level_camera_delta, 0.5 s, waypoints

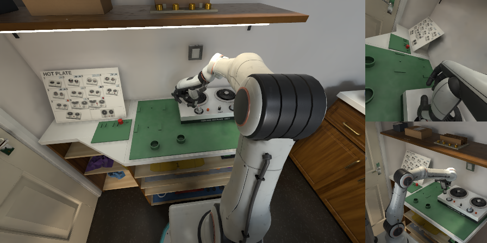R 10 507 624, -5 100 3, -87 -6 49, 19, tips 24 38 154, 24 95 156, 9 61 105, -14 57 94, -31 55 85. Base. Head -7 46. Camera 631, 0 72 70, 100 0 0

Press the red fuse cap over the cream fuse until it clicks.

R306526486500493497499t500500500i500500500m500500500r500500500l500500500
